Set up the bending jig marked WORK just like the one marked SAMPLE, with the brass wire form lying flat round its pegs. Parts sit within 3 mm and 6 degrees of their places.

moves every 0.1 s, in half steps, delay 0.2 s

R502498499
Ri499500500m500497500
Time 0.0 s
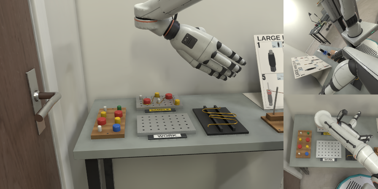C520 R570538457570538561548538421136t521485675i530648677m506649678r482650673l460647646e573479371

Ri497500500m500473498r500485502l500497502
Ri494500500m501438479r501441491l502469509
Ri493500499m502424446r502417458l509424494
Rm503447440r503432425l510415454
Rm502479459r502471436l506448436
Rr501495468l501488453
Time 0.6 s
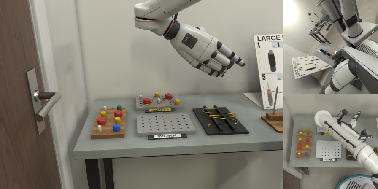C520 R570538457570538561548538421103t521484675i523645677m507572638r484571644l467585649e573479370

Rm500499491l499502479
Ri500501500m500500493r501500497l501501493
R497500497498496499500t500506501i500496500l501500496
R490504497494488498500t500511501i500490500
R485506495491480495500t500514501i500488500
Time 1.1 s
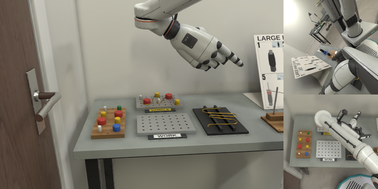C520 R570538457570538561548537421097t521485675i522643678m509562606r486557595l469555586e573479370

R478508495487474494500t500513500i500489500
R473510494487470494500t500512500i500488500
R471510493485468493500t500512500i500488500
R471512493485466493500t500513500i500489500
R472512496485466495500t500512500i500489500
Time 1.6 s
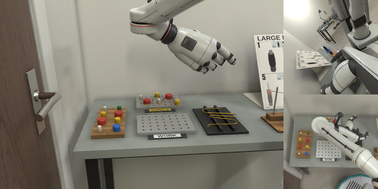C520 R564540457557541571567527431066t522505677i522623678m509562605r486557594l470555585e573477365

R470512497485468495500t500510500i500488500
R468512496485468495500t500510500i500488500
R468512496485466493500t500510500i500489500
R470512495487466494500t500510500i500495500
R468512496487468496500t500498500
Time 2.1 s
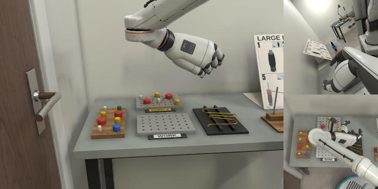C520 R554545457536549579587514452039t522523677i522605678m509562605r486557594l470555585e575475359

R465512498487468496500t500502500i500494499m500500499r500500499l501500498
R463512497485466495500t500502500i499498500m500500501r499500500l501500500
R465514498485466495500t500505500i499499500m500500501
R465514498487466496500t500501500i499500500m500500501
R461514498487464496500t500504499i500496499m500500499r500500499l500500499
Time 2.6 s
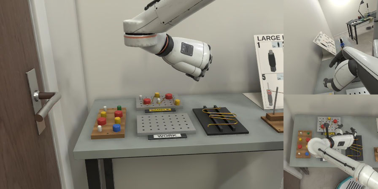C520 R543549456514559580598504480030t522529677i522599678m509562605r486557593l470555584e578473354

R461514498487466496500t500503500i499500500m500501500r501500500l500501500
R458516500489466496500t500503500i500498500m500500499l500500499
R458516500489464496500t500505499i501495499m500500496r500501497l500501497
R458516500489464496500t499500500i500501500m500500501r499500500l501500500
R456516499489464496500
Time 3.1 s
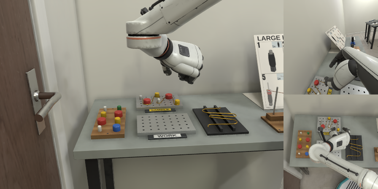C520 R530555456492568573599499512025t522534676i521598678m509562604r486557593l470556584e581471351

R454518501489466496500t500498501r500500502l500500502
R451518502489464496500l500500501
R451520502489464496500
R451520502490464497500
R451520502492466498500
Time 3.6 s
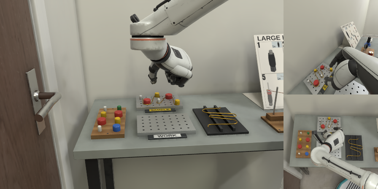C520 R515560456473576560590498544026t521534677i522600678m509562605r486557594l470556585e583471350

R454518501492468498500
R460516502492470498500
R468512503496476499500
R477508501498482501500
R485504500498490501500
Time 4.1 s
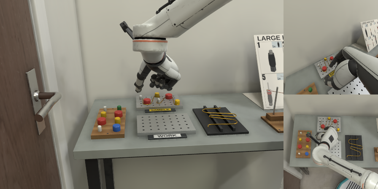C520 R502566456460581544573499569026t521534677i522600678m509562605r486557594l470556585e583471351

hold
hold
hold
hold
hold
hold
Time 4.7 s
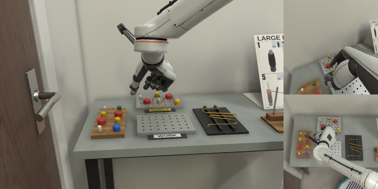C520 R499567456457581540568500573026t521534677i522600678m509562605r486557594l470556585e583471351

hold
R502498501
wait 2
R498500499500498500500t500501500
R480504502t500503500i500498500
R456510506502496501500t500507499i500494499m500500497r500500498l500500498
R428516509501494502500t500502500i500499500m499500500r500499500l501500500
R410520512501492502500t500499500i500499500m500500501r500500501
R404522513503490503500r500500501
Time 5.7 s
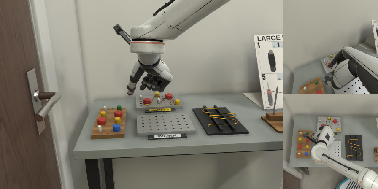C520 R492569457456581539566500575019t522538676i522596678m509562604r486557593l469556584e576473355

R406524513503490503500
R424528510503492503500
R448532507501494504500
R472530502
R490524499501498502500
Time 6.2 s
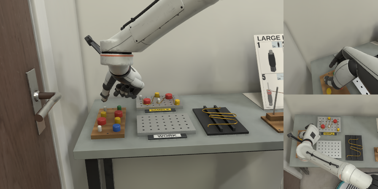C520 R468577460452580537561499579022t521536677i522597678m509562605r486557594l470556585e560482362

R500514500
hold
hold
hold
hold
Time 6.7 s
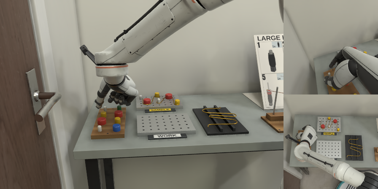C520 R465581460451579537560500580022t521536677i522597678m509562605r486557594l470556585e558483363

R502506501t500505500i500496500
R501514502
R501516502t500505500i500495500
R502514501t500504500i500495500
R502510499t500504500i500495500
R502506499t500504500i500495500
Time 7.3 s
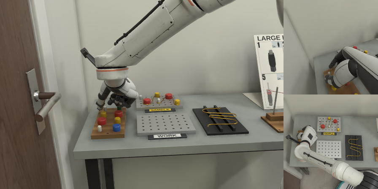C520 R465584461451579537560500580014t522541677i522593678m509562605r486557594l470556585e557484364

Rt500504500i500495500
Rt500504500i500495500
Rt499504500i500495500
Rt499504500i500495500
Rt500504500i501495500
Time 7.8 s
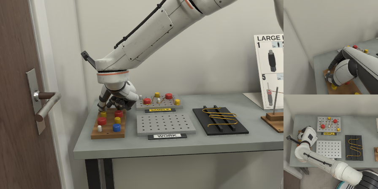C520 R465586461451579537560500580004t522548677i522585678m509562606r486557594l470556585e557485364

Rt500505500i501494500
Rt500501499i500498499
R502500501t501505498i501495498m500500498r500500498l500500498
Rt501508497i501493497m500499495r500500496l500500496
Rr500500496l501500496
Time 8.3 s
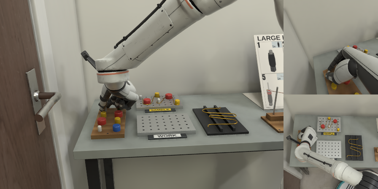C520 R465586461451579537560500580000t521550677i523580679m509562606r486557594l470556585e557485364

Rm500500495r500500496l501501496
R502496499m500500495r500500496l501501496
R502492499r500500496
R502488499m500500496r500501496l500501497
R502484501m500500496r500501496l500501497
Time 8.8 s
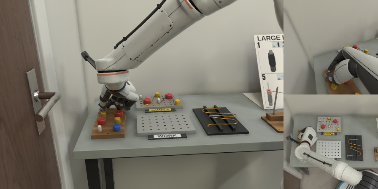C520 R465586461451579537560500580000t521551676i523580678m509561598r486557587l470557578e557484364

R502478501
R504466499m500500496r499501497l500501497
R510456495
R535462481492504506500m500501497r499502498l500501498
R561476466486506510500
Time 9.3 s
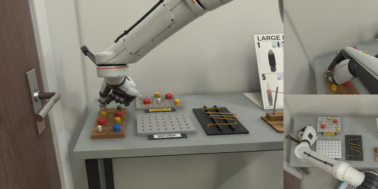C520 R466579461451579537560500580000t521551676i523580678m509562592r486558582l470558574e560482362

R579490459483508514500i501493498m500502498r500502499l500501499
R587496454481508515500
R590500452480508517500r500502499
R589500454481508515500
R584502457479508513500
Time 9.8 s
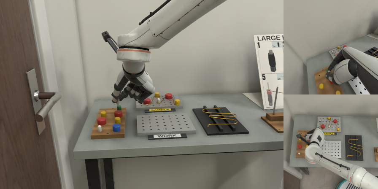C520 R483575450443577530564518575000t521551676i523580678m509564589r486560580l469560572e579472353

R575504460481508513500
R553518470487506509500
R532532483
R514534494496500499500
R507528498
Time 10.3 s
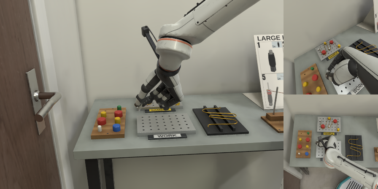C520 R502578440436573524565535567000t521551676i523580678m509564589r486561580l469560572e593469345

R502514499
hold
hold
hold
hold
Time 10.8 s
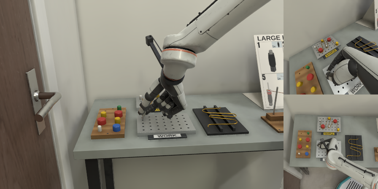C520 R503583439436574523565536567000t521551676i523580678m509564589r486561580l469560572e592469346

R500502500501500498500
R498506499502500499500
R500506500502500499500
R502504499
R504504501
R505502504
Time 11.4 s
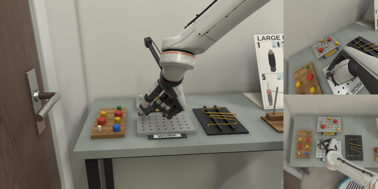C520 R503584439437574524566534567000t521551676i523580678m509564589r486561580l469560572e591469347

R502500501509500492500
R496500493518500482500
R491500489521500479500
R489502488523500480500
R489504488523502478500
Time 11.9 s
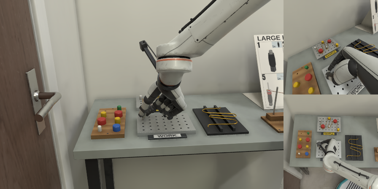C520 R503584439445578531568520570000t522551676i523580678m509564589r486561580l469560572e587470347

R488504490523502480500
R494504494514500488500
hold
hold
R502502501t500505499i501494498
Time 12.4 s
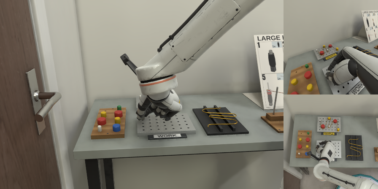C520 R501585438456579543570500571000t522551676i523580678m509564589r486561580l469560572e580471349

R500504500t500502500i500498500
Rt500499500i500501500
Ri500502500
R502496501t500498500i500502500
R502490501t500498500i499503500
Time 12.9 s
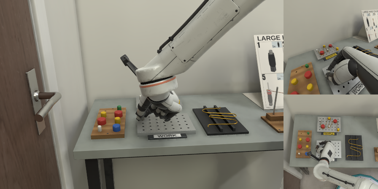C520 R501586437456579543570500571002t522550677i523581678m509564589r486561580l469560572e579472349

R501470498t500494500i499507500m500499502r500499502l500499502
R495454496t500489500i499512500m500500503r500500505
R468452482500498500500t500489500i499513500m500498509r500499506l501497507
R438462469i499508500m499499506r500499504l502496506
R417480458499496498500m499499509r500496506l501498507
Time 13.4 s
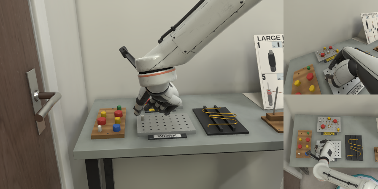C520 R498578436456579543569500572018t521539677i522593678m510563593r486561584l469558575e582471347

R410494454497496497500m499500508r500498506l501499505
R408500453498496499500m500500507r500498505l500501504
R413502457498494499500r500500503l500500502
R428510463r500500502l500500501
R447520473498496501500
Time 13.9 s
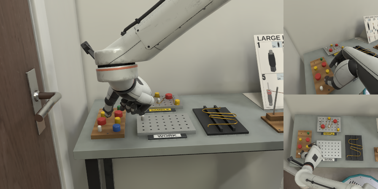C520 R474576424457581540567499574022t521536677i521597678m509562605r486557592l469556584e569475347

R473526486l501500501
R491524495
R501514498
hold
hold
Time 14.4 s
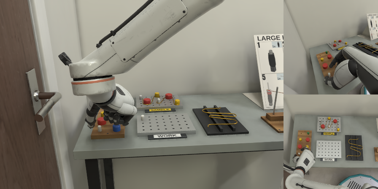C520 R466582420456581539566500575022t521536677i521597678m509562605r486557593l470555585e561478347

hold
hold
R501506504t500505500i500493500
R502512507
R503516505i500493499
R502514501t500504500i501493499
